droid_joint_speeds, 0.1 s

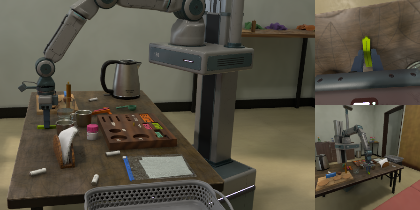R joints 12 79 -5 68 8 33 8, 644 -149 19, 0 0 -100, -47 -88 0, 17. Torso joints 439. Base. Camera 1274 1296 512, -61 -75 -26, -78 63 4

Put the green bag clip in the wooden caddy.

[-0.01, -0.34, -0.01, 0.29, -0.01, 0.05, -0.01, 0.91, -0.001, 0.000, 0.000, 0.00]
